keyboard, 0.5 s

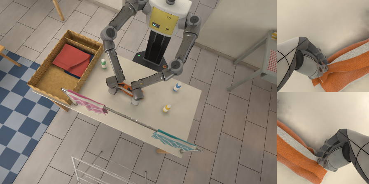R -50 1377 545, 26 74 62, -30 67 -68, 0, tips 18 45 133, 26 62 135, 6 61 134, -12 56 131. L 123 1378 463, 26 74 62, 28 -68 68, 0, tips 18 -48 132, 26 -62 135, 6 -62 134, -11 -58 132. Base. Camera 2218, 10 93 34, 99 -10 0

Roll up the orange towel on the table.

R> a1 r17 s3 k3 j1 L> a2 r19 s2 k4 j2 thumb 1 -1 -1 index -1 1 0 ring 0 2 0
